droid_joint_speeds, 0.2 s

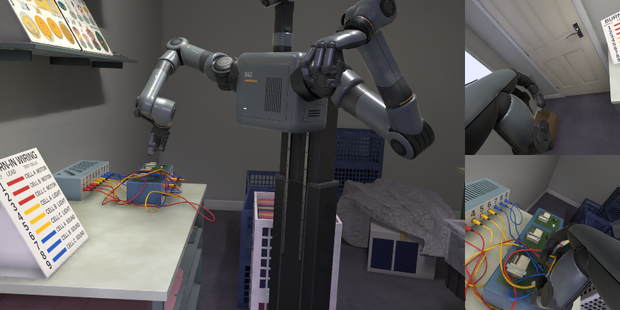R joints 55 110 -85 134 -114 93 1, 271 -433 1008, 17 -19 -97, -67 -74 2, 11, tips 17 28 108, 26 65 109, 6 44 74, -13 40 67. L joints -7 56 56 136 81 -99 13, 392 440 1297, 20 -2 -98, -97 11 -20, 10, tips 18 -28 107, 26 -65 109, 6 -44 75, -13 -40 67. Torso joints 770. Base. Camera 1235 1110 1307, -66 -74 -16, -75 66 4

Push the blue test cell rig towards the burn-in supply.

[-0.17, -0.36, -0.05, 0.48, -0.40, 0.25, 0.27, 0.89, 0.000, 0.000, 0.000, 0.000, 0.000, 0.000, 0.000, 0.000, 0.000, 0.000, 0.000, 0.000, 0.00, 0.00, -0.01, 0.00, 0.00, 0.00, 0.00, 0.89, 0.000, 0.000, 0.000, 0.000, 0.000, 0.000, 0.000, 0.000, 0.000, 0.000, 0.000, 0.000, 0.000, 0.000, 0.000, 0.00]
